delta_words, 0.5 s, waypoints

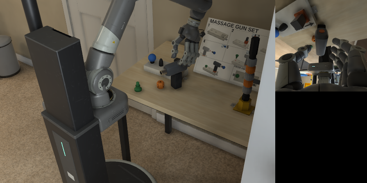R 158 825 1399, -36 91 -21, 49 0 -87, 65, tips 0 -45 176, 30 44 178, 0 43 178, -30 43 178. Base. Camera 992, -4 59 81, 100 6 0

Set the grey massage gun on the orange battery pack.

R left 15 down 35 near 8 tipaway 0 close 32t500514500i500486500m500484500r500484500 B500500500
